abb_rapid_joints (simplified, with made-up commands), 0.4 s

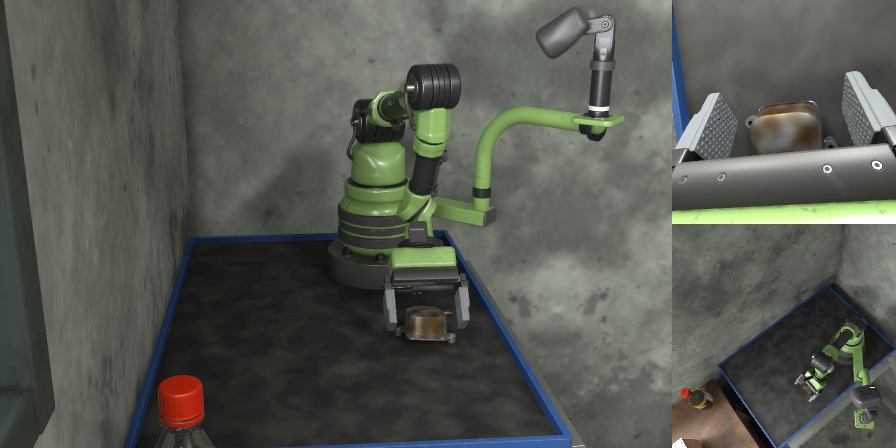R joints -53 64 139 31 -78 -153, 207 229 45, 53 45 -72, 65 -76 0, 94. Camera 1167 791 550, -76 -57 -31, -60 80 -1
MoveAbsJ [-52.7,63.7,138.7,31.2,-78.0,-153.3], v10, fine, tool0;
g_MoveTo 93.6;

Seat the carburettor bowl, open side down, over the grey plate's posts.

MoveAbsJ [-56.3,48.8,144.3,35.0,-63.2,-158.5], v150, fine, tool0;
